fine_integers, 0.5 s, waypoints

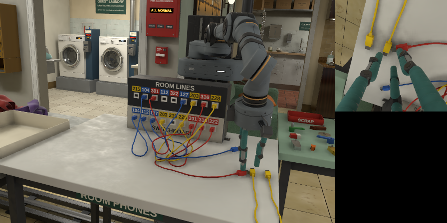R 586 272 34, -24 1 -97, 91 -35 -22, 40. Base. Camera 1434 292 396, -92 -30 -26, -32 94 5
58591,27216,3383,-24506,-17084,2887,3983,0,0,0

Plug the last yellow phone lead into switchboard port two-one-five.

57598,25880,3100,-24474,-17060,2948,4017,2,8,1
